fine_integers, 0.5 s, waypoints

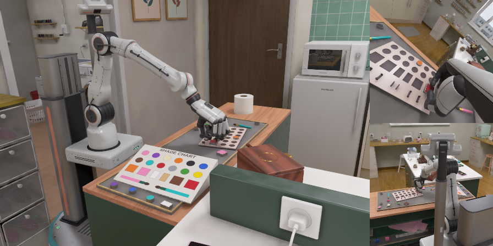R 667 20 30, 0 0 -100, 100 6 0, 3, tips 24 47 155, 26 83 157, 9 61 106, -14 57 94, -30 56 85. Base. Camera 1099 -1121 535, -42 85 -33, 90 43 -4
66655,2032,2955,-21550,-22808,-3,342,2420,4731,15451,2574,8278,15690,914,6128,10562,-1401,5725,9371,-3018,5563,8455,0,0,0

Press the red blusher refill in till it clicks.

66640,2007,1633,-21553,-22803,-15,0,2419,5472,15461,2673,7406,15713,907,6143,10590,-1413,5729,9345,-3012,5516,8422,1,0,0
